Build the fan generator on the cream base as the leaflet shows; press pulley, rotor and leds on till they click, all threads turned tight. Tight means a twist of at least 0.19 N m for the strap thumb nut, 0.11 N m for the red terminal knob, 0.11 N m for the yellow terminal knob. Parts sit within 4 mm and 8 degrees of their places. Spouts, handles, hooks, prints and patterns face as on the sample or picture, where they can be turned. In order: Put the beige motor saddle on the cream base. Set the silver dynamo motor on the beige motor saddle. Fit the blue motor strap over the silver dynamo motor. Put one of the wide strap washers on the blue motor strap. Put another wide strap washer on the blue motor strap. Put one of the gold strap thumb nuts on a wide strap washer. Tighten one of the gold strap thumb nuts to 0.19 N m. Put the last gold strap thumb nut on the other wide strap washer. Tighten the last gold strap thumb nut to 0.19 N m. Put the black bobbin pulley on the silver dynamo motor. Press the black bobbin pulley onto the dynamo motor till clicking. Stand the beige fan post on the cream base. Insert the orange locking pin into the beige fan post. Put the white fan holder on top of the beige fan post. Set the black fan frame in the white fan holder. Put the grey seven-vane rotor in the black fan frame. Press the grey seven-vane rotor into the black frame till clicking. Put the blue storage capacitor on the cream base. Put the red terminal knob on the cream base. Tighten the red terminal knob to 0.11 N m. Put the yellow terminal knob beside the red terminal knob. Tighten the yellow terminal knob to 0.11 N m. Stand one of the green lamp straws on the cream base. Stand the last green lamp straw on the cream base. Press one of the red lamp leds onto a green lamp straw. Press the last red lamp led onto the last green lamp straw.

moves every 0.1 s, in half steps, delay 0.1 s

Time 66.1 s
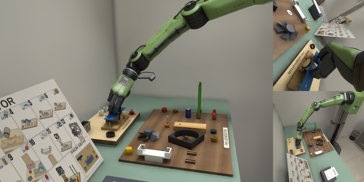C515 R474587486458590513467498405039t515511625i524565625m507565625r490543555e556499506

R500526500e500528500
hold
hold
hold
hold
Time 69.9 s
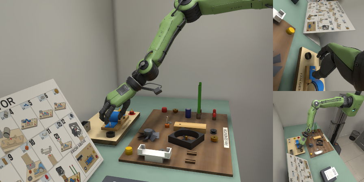C515 R474589468464588531423491437054t515512624i524581625m507581625r490540566e549493499

R521502481490532517500
R519500478490532515500
R520498475488534512500
R523498467486534510500
R528498461487536506500
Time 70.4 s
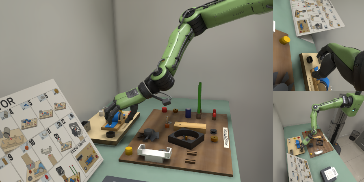C515 R480589462463587533410475464054t515512624i524581625m507581625r490540566e555508504

R536500459486534502500
R543500455484534500500
R549502456484534498500
R554506457485534494500
R554508461485534492500
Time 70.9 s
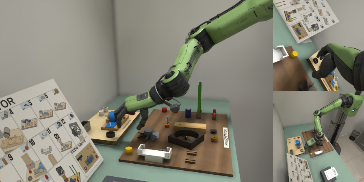C515 R492590451474591531404473497054t515512624i524581625m507581625r490540566e562525499

R554510463485534492500
R551512465485534492500
R549516467485534490500
R547518466487534490500
R545520466488534488500
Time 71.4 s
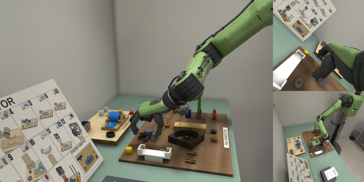C515 R505593441490597524406483530054t515512624i524581625m507581625r490540566e567538489

R545520466488534488500
R543520468490532488500
R536516471491526491500
R530512474493520493500
R516508484497510495500
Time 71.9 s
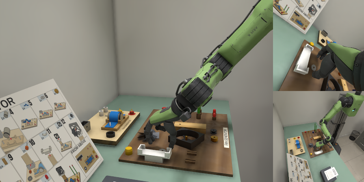C515 R517598433504599515416495555054t515512624i524581625m507581625r490540566e572547477

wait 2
R500500500500500500500
hold
Rt500497501i499504501m499496498
Rt500490501i496512501m498482489
Rt501482500i494519500m499468472
